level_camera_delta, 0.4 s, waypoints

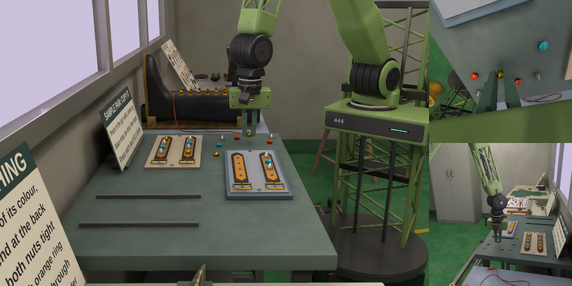R 96 361 1191, 0 100 0, -100 0 0, 13. Base. Camera 1181, 0 30 95, 100 0 0

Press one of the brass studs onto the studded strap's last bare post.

R506466440500500500487 B500500500
